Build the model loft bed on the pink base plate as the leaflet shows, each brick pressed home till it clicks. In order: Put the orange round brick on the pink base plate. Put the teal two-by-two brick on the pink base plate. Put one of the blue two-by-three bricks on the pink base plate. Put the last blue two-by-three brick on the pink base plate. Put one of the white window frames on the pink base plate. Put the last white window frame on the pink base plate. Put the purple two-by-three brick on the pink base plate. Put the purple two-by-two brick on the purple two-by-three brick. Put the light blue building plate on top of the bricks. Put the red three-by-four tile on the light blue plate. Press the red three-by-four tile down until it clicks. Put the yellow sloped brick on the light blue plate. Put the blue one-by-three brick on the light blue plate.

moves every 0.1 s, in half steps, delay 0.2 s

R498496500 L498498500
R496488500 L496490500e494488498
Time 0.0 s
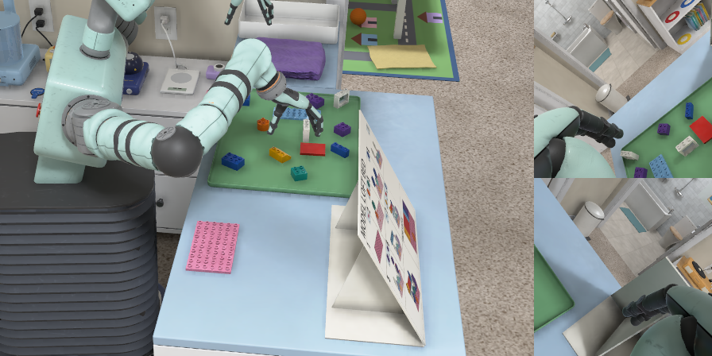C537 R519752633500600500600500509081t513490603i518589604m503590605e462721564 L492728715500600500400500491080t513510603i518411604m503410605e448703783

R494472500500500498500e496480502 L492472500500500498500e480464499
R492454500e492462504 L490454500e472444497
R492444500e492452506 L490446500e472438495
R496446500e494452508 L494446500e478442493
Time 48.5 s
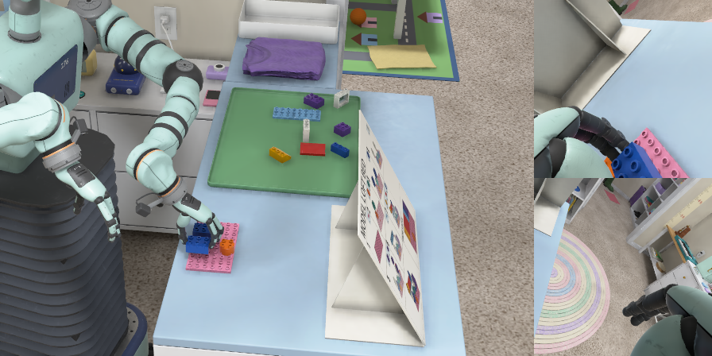C537 R430740537500600500577500436081t513490603i518589604m503590605e340703531 L470793585500600501400500509042t512488604i518434605m503433605e455740662

L500500500497500499500
hold
hold
hold
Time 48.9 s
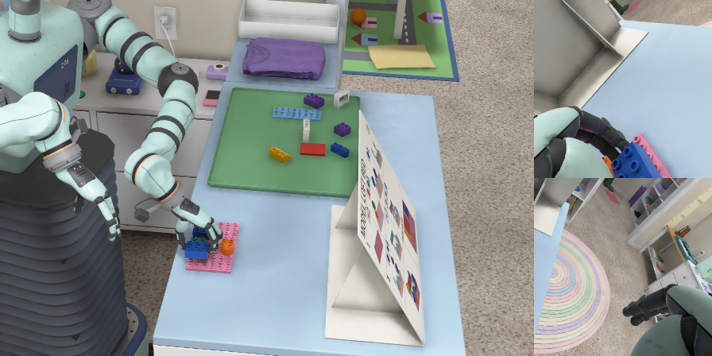C537 R430740537500600500577500436081t513490603i518589604m503590605e340703531 L470794584500600500400500509042t512488604i518434605m503433605e454741661

L500496504
hold
L500496504
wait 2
L497508503500498500500e495496494
L497520503e493496490
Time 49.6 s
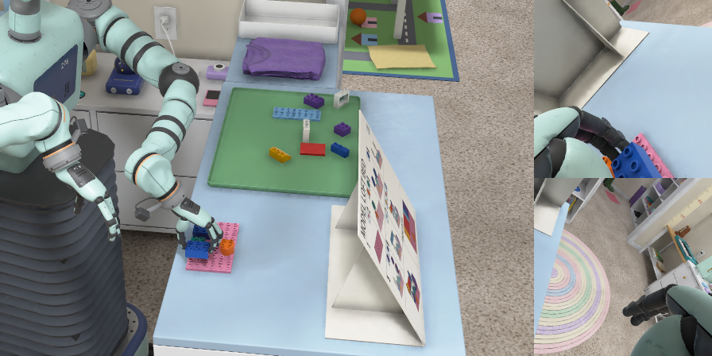C537 R430740537500600500577500436081t513490603i518589604m503590605e340703531 L470794584500600500400500509042t512488604i518434605m503433605e455741661

L497522503500498500500e494500492
L497520503e494502492
L499512503e495498494
L499504503500500500500e495492494
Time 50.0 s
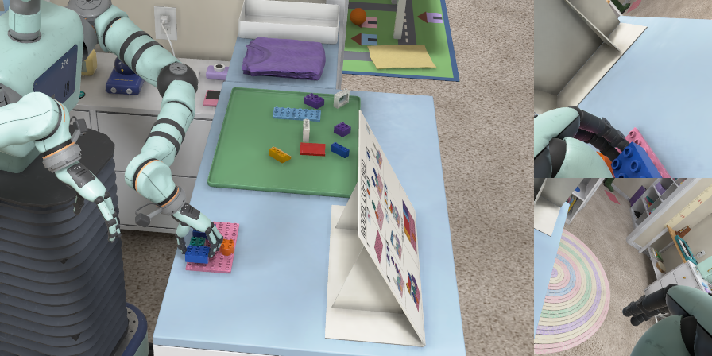C537 R430740537500600500577500436081t513490603i518589604m503590605e340703531 L470798585500600500400500508042t512488604i518434605m503433605e454740660

L499502503e495492494
L497504503e498494495
hold
L499500503
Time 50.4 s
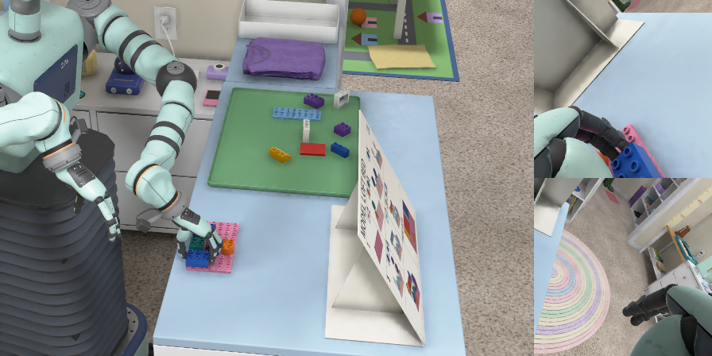C537 R430740537500600500577500436081t513490603i518589604m503590605e340703531 L470801585500600501400500507042t512488604i518434605m503433605e453739659

hold
hold
L499506503t502470492i499519496m501510498
L499514503i499520496
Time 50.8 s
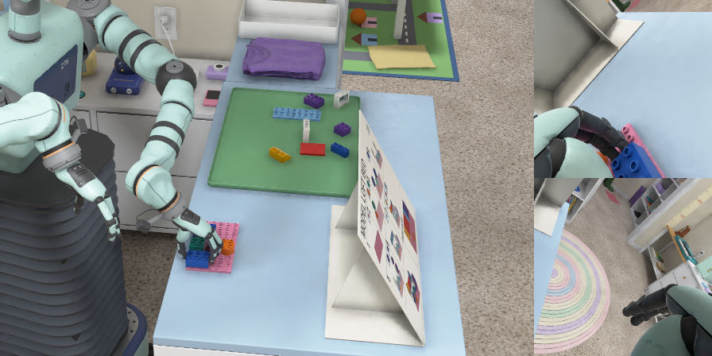C537 R430740537500600500577500436081t513490603i518589604m503590605e340703531 L470801585500600501400500507042t513488604i518434605m503433605e453738659

L497520503t502469492
L499526503
L499522503
hold
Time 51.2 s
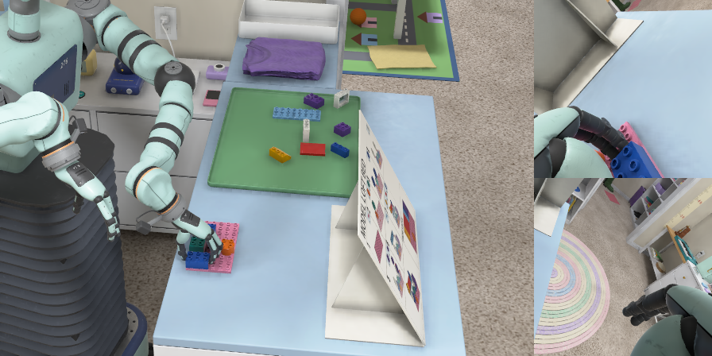C537 R430740537500600500577500436081t513490603i518589604m503590605e340703531 L470802585501600500400501507041t512488604i518434605m504433605e453739659

hold
L499512503t502477495i499515497m500508499
L499504503500500500500t501492500i500505500m500503500
L499502503t500501500i500499500m500499500
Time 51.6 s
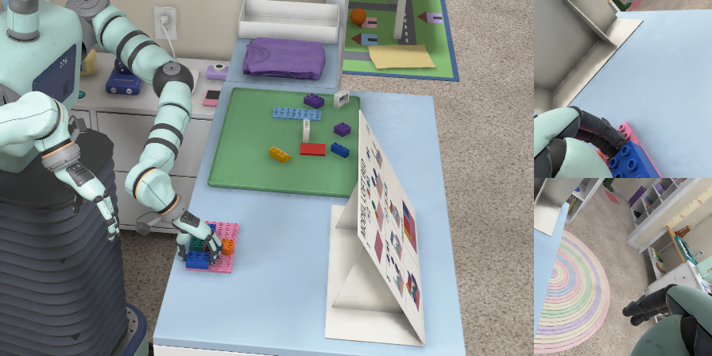C537 R430740537500600500577500436081t513490603i518589604m503590605e340703531 L470802585501600500400501507041t512488604i518434605m504433605e453739659

L498500505t500501500
L498498505t500501500i500498500m500498500
Lt500501500i500498500m500498500
L497494503t500506500i500494500m500494500
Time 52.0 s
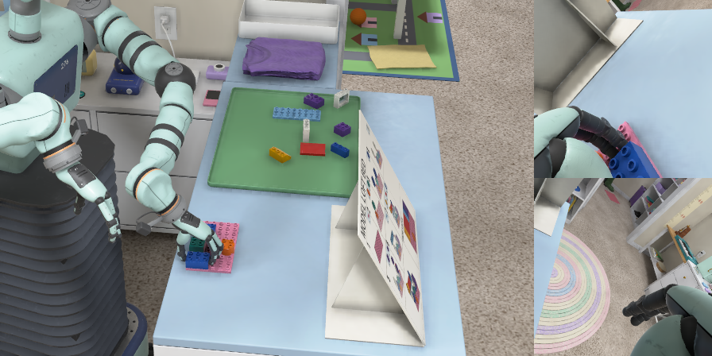C537 R430740537500600500577500436081t513490603i518589604m503590605e340703531 L470802585501600500400501507045t512491604i518432605m504432605e453739659

L497492503t501509500i500491500m500491500
L499486503t501507500i500493500m500493500
L499478503
L499468503
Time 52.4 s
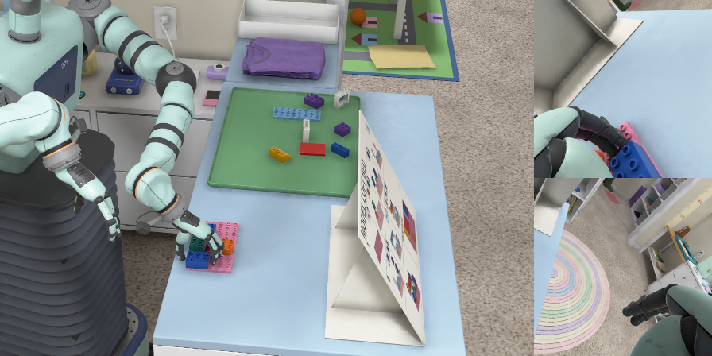C537 R430740537500600500577500436081t513490603i518589604m503590605e340703531 L470801585501600500400501507059t512497605i518425605m504425605e454738659

L499464503t500499500
L499476503t500499500
L499490503
hold
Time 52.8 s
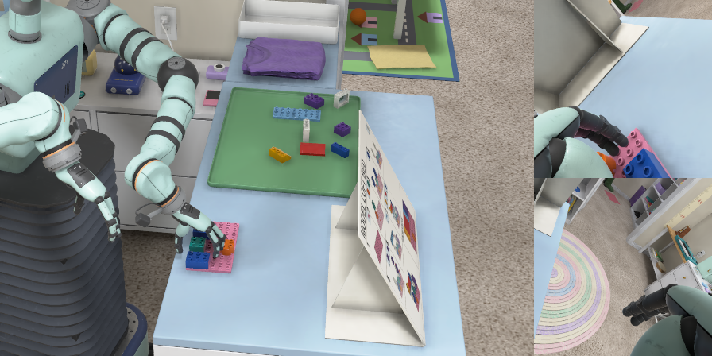C537 R430740537500600500577500436081t513490603i518589604m503590605e340703531 L470795585501600500400501507062t513498604i518424605m504423605e455735660

hold
Lt500501500i500499500m500501500
L497496503498500501500t500503500i499496500m500510499
Lt500507500i497492500m500531484
Lt500510499i496491499m501537468
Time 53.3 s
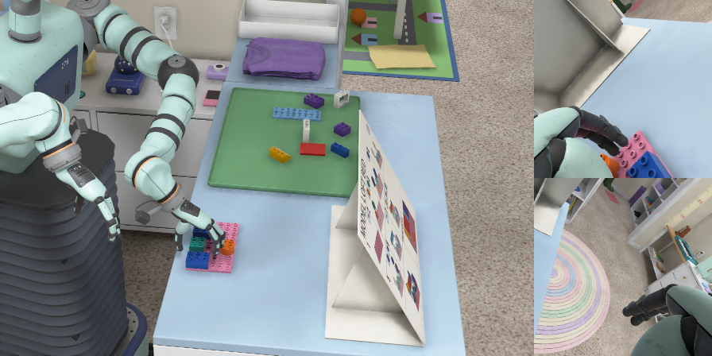C537 R430740537500600500577500436081t513490603i518589604m503590605e340703531 L470795585500600500400500507062t513499604i518422605m504425605e455735660

Lt500510499i496492499m501529464
Li497495499
hold
Lm500501494
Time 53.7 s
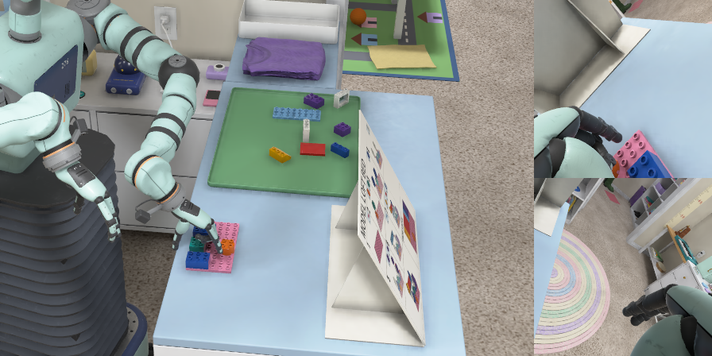C537 R430740537500600500577500436081t513490603i518589604m503590605e340703531 L470795585500600500400500507059t513509604i514413604m505462572e455735660

hold
L500490504t500491501i500505501m500500496
L502478508i500510501
L510472526500496500500t500492501i500508501
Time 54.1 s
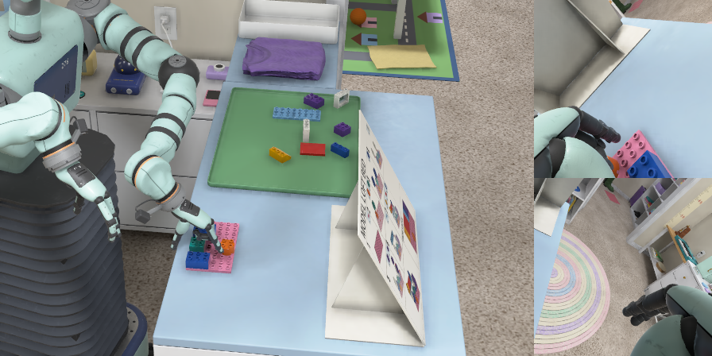C537 R430740537500600500577500436081t513490603i518589604m503590605e340703531 L470795585500600500400500507058t513509604i513414605m505464563e455735660

L523474551500492500500t500494500i500502499
L538482577500488500500i500502499
L550490605501484502500t500495500i500502500
L557496619501482502500t500488501i500512501m501500498
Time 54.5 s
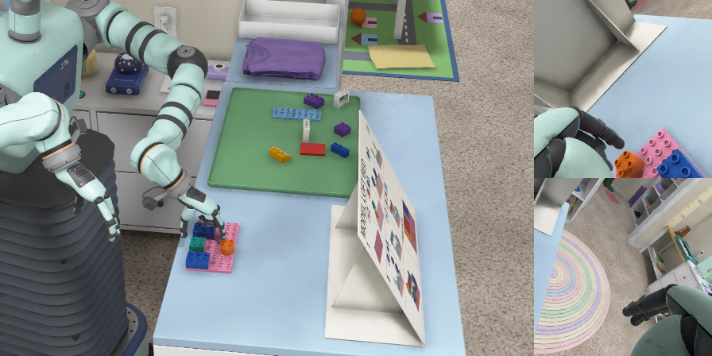C537 R430740537500600500577500436081t513490603i518589604m503590605e340703531 L474790592501600499400501503045t513500604i513421605m505464562e459732665

L558498623503482501500t500499500i500501500m501500500e541482595
L560498622503482501500t500502500
L560496622503480501500
L561498624503480501500
